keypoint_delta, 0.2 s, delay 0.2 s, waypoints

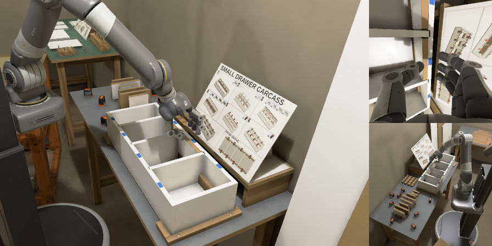R 42 647 1064, 42 88 22, 78 -47 41, 31, tips 0 -28 176, 30 26 178, 0 26 178, -30 26 179. Base. Camera 835, 2 50 87, 100 -5 0

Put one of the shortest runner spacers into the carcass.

R468484586486503479482521457t500505499i500497500m500495500r500495500 B499500500
